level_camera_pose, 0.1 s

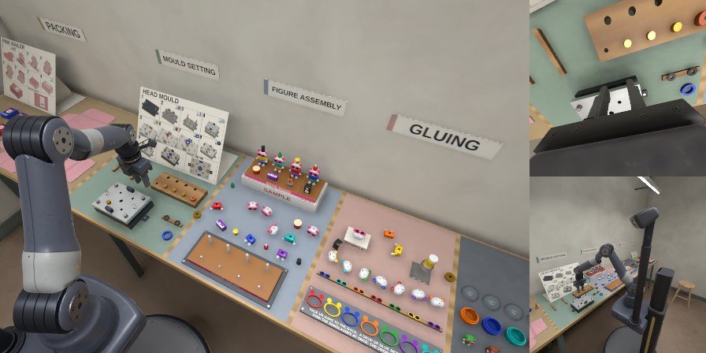R -451 840 736, 0 100 0, 89 0 -46, 33. Base. Camera 1736, 0 74 67, 100 0 0
R387710434500600500589500454033 B500500500

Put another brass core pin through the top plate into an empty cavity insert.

R398713440500600500589500454033
